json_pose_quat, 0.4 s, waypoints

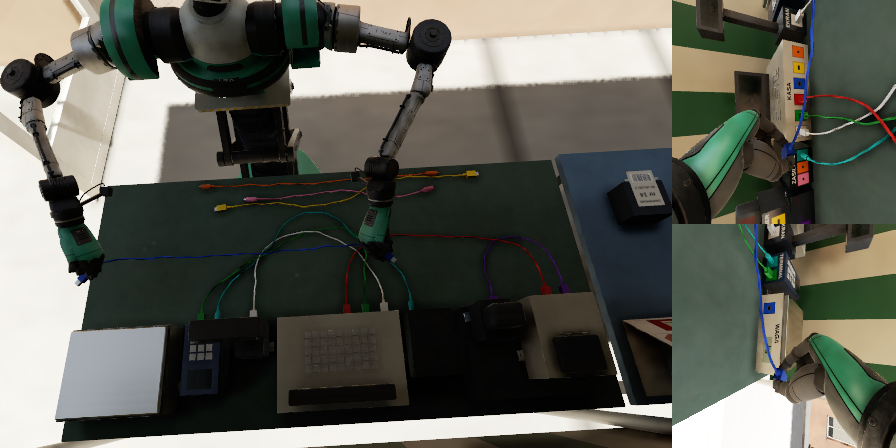R 544 -384 149, 45 -46 -76, 71 71 -1, 6, tips 15 33 125, 15 62 127, 7 45 64, -10 42 57, -22 42 52. L 551 368 148, 46 45 -76, -70 71 -1, 6, tips 15 -32 124, 15 -62 126, 7 -45 64, -10 -42 58, -21 -41 52. Base. Camera 846 239 1099, -37 1 -93, 7 100 -2
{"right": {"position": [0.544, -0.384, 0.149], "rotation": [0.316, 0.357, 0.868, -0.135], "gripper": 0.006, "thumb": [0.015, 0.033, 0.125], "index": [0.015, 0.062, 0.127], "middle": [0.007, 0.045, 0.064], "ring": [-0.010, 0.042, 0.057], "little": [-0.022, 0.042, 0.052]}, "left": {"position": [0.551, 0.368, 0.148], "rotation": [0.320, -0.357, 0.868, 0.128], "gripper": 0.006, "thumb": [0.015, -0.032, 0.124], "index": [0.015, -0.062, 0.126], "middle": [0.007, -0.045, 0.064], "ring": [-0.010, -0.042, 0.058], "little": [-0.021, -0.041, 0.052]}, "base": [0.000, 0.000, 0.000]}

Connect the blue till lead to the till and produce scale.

{"right": {"position": [0.564, -0.295, 0.128], "rotation": [0.339, 0.190, 0.919, -0.068], "gripper": 0.000, "thumb": [0.015, 0.042, 0.122], "index": [0.017, 0.052, 0.123], "ring": [-0.010, 0.043, 0.057], "little": [-0.021, 0.041, 0.051]}, "left": {"position": [0.572, 0.283, 0.129], "rotation": [0.334, -0.161, 0.927, 0.050], "gripper": 0.000, "thumb": [0.015, -0.040, 0.122], "index": [0.017, -0.053, 0.123], "middle": [0.007, -0.044, 0.065], "ring": [-0.010, -0.043, 0.057]}}
